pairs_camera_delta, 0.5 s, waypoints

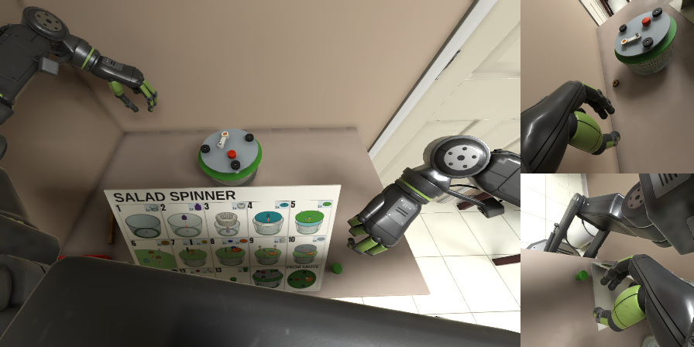R 226 136 431, -18 44 88, -58 67 -46, 37, tips 15 21 124, 24 73 125, 6 73 125, -10 41 66, -22 39 60. L -355 -201 575, 0 56 83, -97 18 -13, 27, tips 15 -26 125, 23 -68 125, 6 -68 126, -10 -41 66, -21 -39 59. Base. Head 9 56. Camera 561, 0 -56 -83

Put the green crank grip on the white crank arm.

R: position x=-27 y=+83 z=+24 rotation rx=+1.1 ry=-19.4 rz=-23.5 grip=+1 thumb thumb_x=+0 thumb_y=+0 thumb_z=+0 index index_x=+0 index_y=+0 index_z=+0 middle middle_x=+0 middle_y=+0 middle_z=+0 ring ring_x=+0 ring_y=+0 ring_z=+0 little little_x=+0 little_y=+0 little_z=-1 | L: position x=+0 y=+0 z=+0 grip=-1 thumb thumb_x=+0 thumb_y=+0 thumb_z=+0 index index_x=+0 index_y=+0 index_z=+0 middle middle_x=+0 middle_y=-1 middle_z=+0 ring ring_x=+0 ring_y=+0 ring_z=+0 little little_x=+0 little_y=+0 little_z=+0 | base forward=+0 left=+0 turn_left=+0.0
